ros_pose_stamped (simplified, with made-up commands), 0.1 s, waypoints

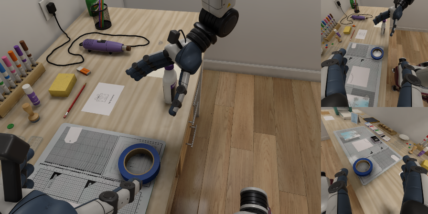R 504 -217 948, 55 67 -50, 82 -55 17, 126, tips 0 -75 145, 23 74 147, 0 74 147, -23 74 147. L 513 86 1068, 14 -77 -62, -99 -12 -8, 126, tips 0 76 145, 23 -74 147, 0 -74 147, -23 -74 147. Camera 349 192 1362, 22 -64 -74, -96 -26 -7
right_pose: {position: {x: 0.5038, y: -0.2170, z: 0.9483}, orientation: {x: -0.744, y: -0.444, z: -0.471, w: 0.167}}
right_gripper: {position: 0.1261}
right_thumb: {thumb_x: 0.0000, thumb_y: -0.0753, thumb_z: 0.1451}
right_index: {index_x: 0.0230, index_y: 0.0737, index_z: 0.1467}
right_middle: {middle_x: 0.0000, middle_y: 0.0737, middle_z: 0.1467}
right_ring: {ring_x: -0.0230, ring_y: 0.0737, ring_z: 0.1467}
left_pose: {position: {x: 0.5126, y: 0.0860, z: 1.0684}, orientation: {x: 0.662, y: -0.610, z: 0.350, w: 0.261}}
left_gripper: {position: 0.1261}
left_thumb: {thumb_x: 0.0000, thumb_y: 0.0758, thumb_z: 0.1449}
left_index: {index_x: 0.0230, index_y: -0.0741, index_z: 0.1465}
left_middle: {middle_x: 0.0000, middle_y: -0.0741, middle_z: 0.1465}
left_ring: {ring_x: -0.0230, ring_y: -0.0741, ring_z: 0.1465}

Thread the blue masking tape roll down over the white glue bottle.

right_pose: {position: {x: 0.5054, y: -0.1762, z: 0.9123}, orientation: {x: -0.747, y: -0.442, z: -0.468, w: 0.164}}
right_index: {index_x: 0.0230, index_y: 0.0736, index_z: 0.1468}
right_middle: {middle_x: 0.0000, middle_y: 0.0736, middle_z: 0.1468}
right_ring: {ring_x: -0.0230, ring_y: 0.0736, ring_z: 0.1468}
left_pose: {position: {x: 0.5120, y: 0.0860, z: 1.0685}, orientation: {x: 0.661, y: -0.610, z: 0.350, w: 0.261}}
